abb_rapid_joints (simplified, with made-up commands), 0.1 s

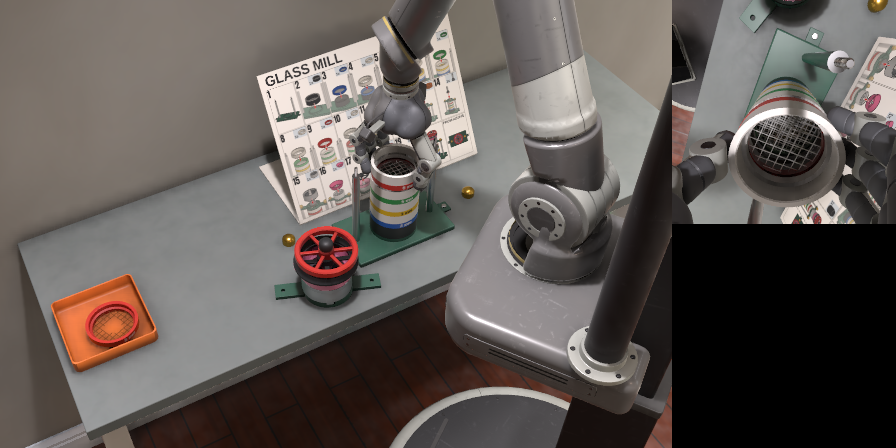R joints 10 15 -19 135 0 36 -32, 385 -173 166, 0 0 -100, 97 -25 0, 85, tips 0 -53 176, 30 47 178, 0 55 178, -30 47 178. Torso joints 772. Base. Camera -72 879 1235, 33 -60 -73, -88 -47 -2
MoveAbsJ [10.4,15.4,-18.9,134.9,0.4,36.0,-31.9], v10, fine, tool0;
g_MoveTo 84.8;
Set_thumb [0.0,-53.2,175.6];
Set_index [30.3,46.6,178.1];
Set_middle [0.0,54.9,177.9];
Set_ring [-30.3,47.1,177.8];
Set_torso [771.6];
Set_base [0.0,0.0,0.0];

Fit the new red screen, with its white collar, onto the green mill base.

MoveAbsJ [10.5,15.7,-18.8,134.9,0.7,35.6,-32.1], v20, fine, tool0;
g_MoveTo 70.2;
Set_thumb [0.0,-37.6,173.8];
Set_index [30.3,38.1,177.2];
Set_middle [0.0,43.2,177.2];
Set_ring [-30.3,39.6,177.1];
